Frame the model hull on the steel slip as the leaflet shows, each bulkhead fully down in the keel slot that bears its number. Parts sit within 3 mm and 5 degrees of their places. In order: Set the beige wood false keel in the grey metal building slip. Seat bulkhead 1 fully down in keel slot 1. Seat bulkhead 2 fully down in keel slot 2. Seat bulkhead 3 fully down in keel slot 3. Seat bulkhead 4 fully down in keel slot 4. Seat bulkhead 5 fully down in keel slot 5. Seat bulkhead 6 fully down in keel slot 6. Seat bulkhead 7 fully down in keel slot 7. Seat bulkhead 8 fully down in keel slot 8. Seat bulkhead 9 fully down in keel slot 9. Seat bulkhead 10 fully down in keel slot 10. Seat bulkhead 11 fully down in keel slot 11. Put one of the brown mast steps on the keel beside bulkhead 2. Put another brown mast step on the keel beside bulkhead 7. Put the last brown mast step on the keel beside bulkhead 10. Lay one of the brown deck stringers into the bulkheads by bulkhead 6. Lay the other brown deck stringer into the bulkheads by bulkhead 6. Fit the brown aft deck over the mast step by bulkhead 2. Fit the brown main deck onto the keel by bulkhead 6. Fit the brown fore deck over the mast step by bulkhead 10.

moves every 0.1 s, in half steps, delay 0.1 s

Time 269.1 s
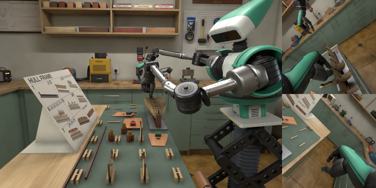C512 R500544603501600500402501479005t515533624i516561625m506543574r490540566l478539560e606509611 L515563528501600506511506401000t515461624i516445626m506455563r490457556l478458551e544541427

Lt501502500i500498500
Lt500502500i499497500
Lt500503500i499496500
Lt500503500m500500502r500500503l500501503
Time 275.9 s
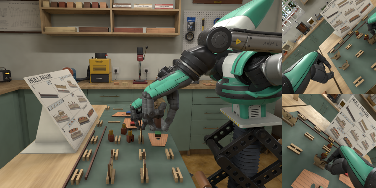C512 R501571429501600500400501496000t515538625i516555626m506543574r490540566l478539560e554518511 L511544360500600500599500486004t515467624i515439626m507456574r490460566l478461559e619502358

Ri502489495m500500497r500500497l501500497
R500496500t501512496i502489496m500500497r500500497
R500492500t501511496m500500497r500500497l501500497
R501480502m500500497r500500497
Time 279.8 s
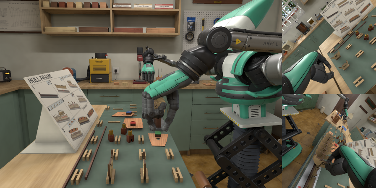C512 R515547536503600494498494400000t515540624i517554625m507545563r490542556l478541551e581524601 L511544360500600500599500486004t515467624i515439626m507456574r490460566l478461559e619501358

R494500502499500503500
R493500500
R493500500499502503500
R496498501
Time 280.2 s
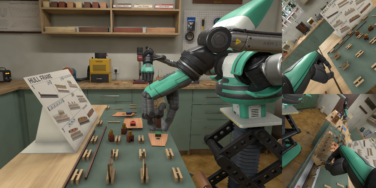C512 R514547536502600494498494400000t515540624i517554625m507545563r490542556l478541551e580524600 L511544360500600500599500486004t515467624i515439626m507456574r490460566l478461559e619501358

R497498502
hold
R500500500
hold
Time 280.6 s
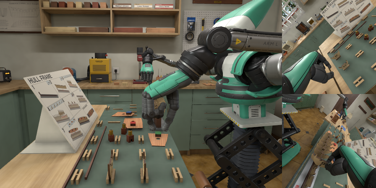C512 R513547536502600494497494400000t515540624i517554625m507545563r490542556l478541551e580524600 L511544360500600500599500486004t515467624i515439626m507456574r490460566l478461559e619501358

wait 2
R500502500
R500506500
R500514500500498500500
R500520500
R500526500t503511497r500501500
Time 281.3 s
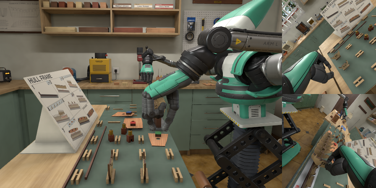C512 R513549536502600494498494400000t515540624i517554625m507545563r490542556l478541551e580524600 L511544360500600500599500486004t515467624i515439626m507456574r490460566l478461559e619501358

R500528500
R502526499
R500518500
R500516500
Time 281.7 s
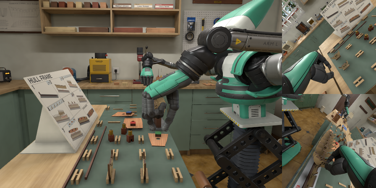C512 R513554536502600494498494400000t516540624i517555625m507545563r490543556l478541551e581526601 L511544360500600500599500486004t515467624i515439626m507456574r490460566l478461559e619501358

R500516500
R502520499e505500504
R500524500
R501528502
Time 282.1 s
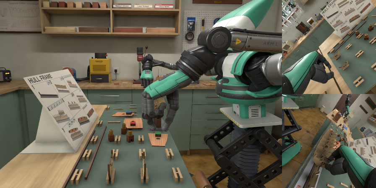C512 R513557536502600494498494400000t516540624i517555625m507545563r490543556l478541551e581527601 L511544360500600500599500486004t515467624i515439626m507456574r490460566l478461559e619502358

R501528502
R502522499
R500514500
hold
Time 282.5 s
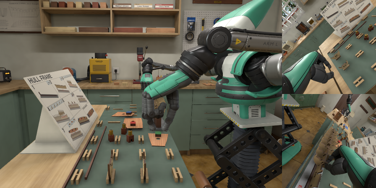C512 R513563536502600494498494400000t516540624i517555625m507545563r490543556l478541551e582528601 L511544360500600500599500486004t515467624i515439626m507456574r490460566l478461559e619502358

hold
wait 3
Rt501505498i501494498
Rt500499500i500499500
Ri500501500
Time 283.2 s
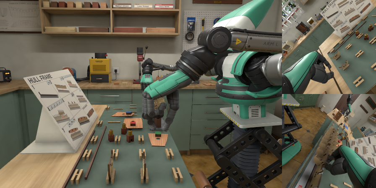C512 R513563536502600494498494400000t516539624i516555625m507545563r490543556l478541551e582528601 L511544360500600500599500486004t515467624i515439626m507456574r490460566l478461559e619502358

Rt500499500i500502500
Rt500498500i500502500
Rt500497500i499503500
Ri499503500
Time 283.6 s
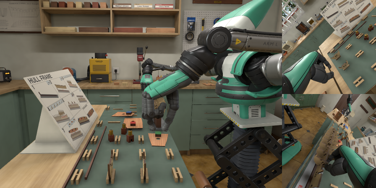C512 R513564536502600494498494400000t515536624i516558625m507545563r490543556l478541551e582529601 L511544360500600500599500486004t515467624i515439626m507456574r490460566l478461559e619502358

Rt500497500m500499505r500499502l500500503
Rm500499504r500498506l500499503
Rt500498500i500501500m500499508r500499504l501498506
R500494500l500499503 L496502501500498500500
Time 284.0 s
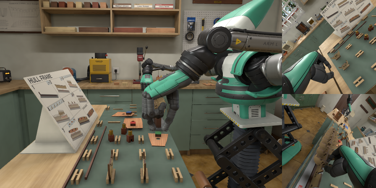C512 R513564536502600494498494400003t515534624i516560625m507544567r490541560l478541554e582528601 L511544360500600500599500486004t515467624i515439626m507456574r490460566l478461559e619502358

R500484500m499501504r500500502l500500503 L487508502
R500472507500504500500m499500502l500500502 L470518506502494499500
R498464518500512500500m500500502r500500502 L449530511502492499500
R495464535500520500500m500500502r500500502 L431540513500490500500
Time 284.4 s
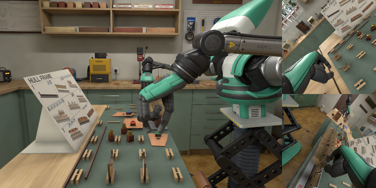C512 R513559538502600494495494400004t515533624i516561625m506543573r490541563l478540558e583527602 L506548361501600501599499490004t515467624i515439626m507456574r490460566l478461559e613505357

R489470551501530502500r500500502l501500501 L421546516500488500500
R488478564503536501500 L418548515498486501500
R489484568502540499500r500499501 L418548515498486501500
R487486570502540499500r500499501l500499501 L425548515498488501500
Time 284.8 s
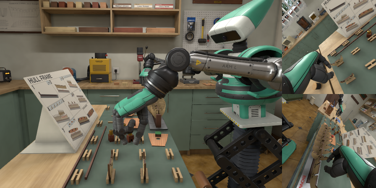C512 R511554549500600495472495404004t515533624i516561625m506544574r490541565l479540559e590524606 L490557364501600501600499499004t515467624i515439626m507456574r490460566l478461559e598519358

R487488570503540501500r500499501 L439546513498490501500
R487486570503540501500e535480515 L460536509
R490486570503540501500 L480524502498496501500
R490484570502540499500 L493512500
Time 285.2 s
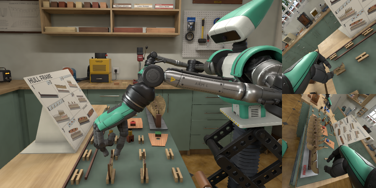C512 R508552562499600496450497414004t515533624i516561625m506544574r490540566l479539560e595522609 L481564366501600501600499503004t515467624i515439626m507456574r490460566l478461559e589526361

R489486571502540499500
R487486572502540499500
R486486571503540501500
R487486570503540501500
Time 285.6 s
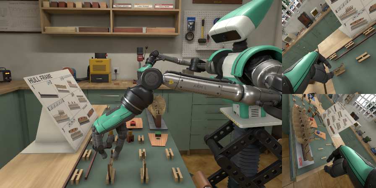C512 R505549578499600498425498433004t515533624i516561625m506544574r490540566l479539560e602520611 L481565366501600500600499504004t515467624i515439626m507456574r490460566l478461559e588527361

R489486568502540499500
R490486570502540499500
R487486570502540499500
R486488568502540499500
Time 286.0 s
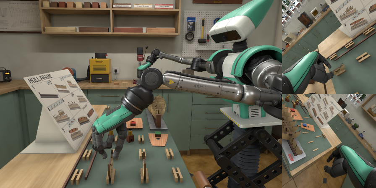C512 R503547590500600499412499453004t515533624i516561625m506544574r490540566l479539560e604519611 L481565366500600500600500504004t515467624i515439626m507456574r490460566l478461559e588527361

R487488562502538499500
R491490550502530499500
R495492535502520499500
R498496518502510499500
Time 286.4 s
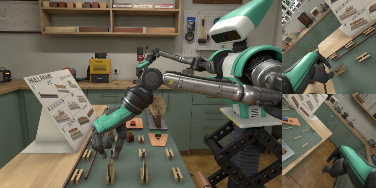C512 R501545601501600499403500475004t515533624i516561625m506544574r490540566l479539560e604518611 L481565366500600500600500504004t515467624i515439626m507456574r490460566l478461559e588527361

hold
R498498501
hold
hold
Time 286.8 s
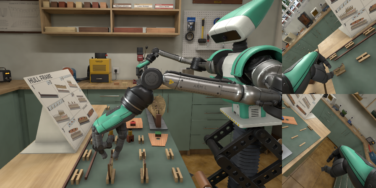C512 R500544603501600500402501478004t515533624i516561625m506544574r490540566l479539560e604518611 L481565366500600500600500504004t515467624i515439626m507456574r490460566l478461559e588527361

L500502500
L500506500
L502514499
L502520499
L502522499
